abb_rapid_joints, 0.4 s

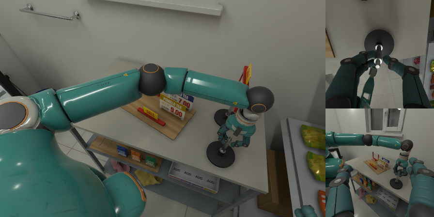R joints 9 53 33 137 124 -59 55, 321 -196 1171, 33 94 -7, 94 -33 8, 126, tips 0 -75 146, 12 74 147, -12 74 147. L joints 100 21 -74 55 -90 89 -18, 562 -13 939, 0 1 -100, 31 -95 -1, 14, tips 0 16 145, 12 -15 146, -12 -16 146. Torso joints 470. Base. Camera 176 -114 1487, 38 53 -76, 82 -57 1
T_ROB_R: MoveAbsJ [8.8,52.9,32.9,137.2,124.1,-59.4,55.2], vmax, fine, tool0;
T_ROB_R: g_MoveTo 126.1;
T_ROB_R: Set_thumb [0.0,-74.9,145.6];
T_ROB_R: Set_index [11.5,73.6,146.7];
T_ROB_R: Set_middle [-11.5,73.6,146.7];
T_ROB_L: MoveAbsJ [100.3,20.8,-74.4,54.7,-90.4,89.1,-17.6], vmax, fine, tool0;
T_ROB_L: g_MoveTo 14.3;
T_ROB_L: Set_thumb [0.0,15.9,144.7];
T_ROB_L: Set_index [11.5,-15.3,145.6];
T_ROB_L: Set_middle [-11.5,-15.8,146.3];
Set_torso [470.2];
Set_base [0.0,0.0,0.0];

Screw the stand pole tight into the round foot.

T_ROB_L: MoveAbsJ [100.5,20.7,-74.6,54.0,-90.3,89.2,32.9], vmax, fine, tool0;
T_ROB_L: g_MoveTo 15.5;
T_ROB_L: Set_thumb [0.0,16.6,144.7];
T_ROB_L: Set_index [11.5,-16.2,145.7];
T_ROB_L: Set_middle [-11.5,-16.8,146.4];
Set_base [-0.2,0.0,0.0];
